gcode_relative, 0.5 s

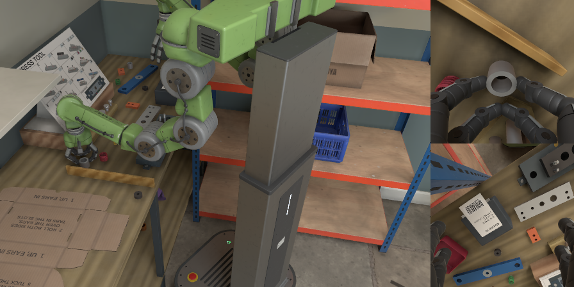R 579 -197 267, 0 0 -100, 0 100 0, 126, tips 18 -74 147, 18 74 147, -18 74 147, -18 -74 147. L 532 305 39, 18 -10 -98, 50 86 0, 28, tips 18 21 147, 18 -23 146, -18 -5 146, -18 5 146. Base. Camera -544 849 985, 50 -61 -62, -76 -65 3

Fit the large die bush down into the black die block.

T2 G91 G1 X-17.3 Y-85.4 Z42.4 A0.2 B0.2 C-9.5 S13.3
